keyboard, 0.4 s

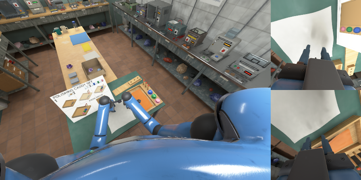R -50 791 337, 6 99 12, -14 -11 98, 38. L -198 791 307, 6 99 13, -14 -12 98, 40. Base. Head -12 57. Camera 869, 0 84 54, 100 0 0

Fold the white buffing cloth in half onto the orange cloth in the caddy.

R> a18 f5 w5 k5 q15 j1 z7 L> a30 f4 s39 k6 q15 j2 z4
